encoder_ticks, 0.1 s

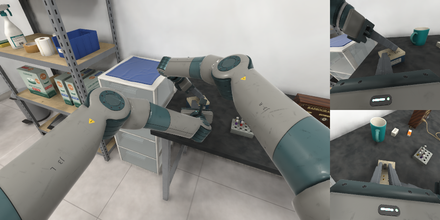R joints 93 10 -122 42 76 -94 -60, 808 -343 75, 3 -71 -70, -100 -5 1, 22. L joints 88 -20 -125 67 -166 64 119, 762 -292 70, 93 -28 -25, -29 -96 0, 0. Torso joints 630. Camera 137 -17 566, 76 -15 -63, -20 -98 0
3107,2157,659,2529,2914,980,1367,22,3046,1815,624,2810,157,2771,3400,0,630

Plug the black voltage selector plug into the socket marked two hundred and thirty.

3109,2155,660,2527,2914,977,1364,22,3057,1821,635,2823,189,2762,3380,0,629
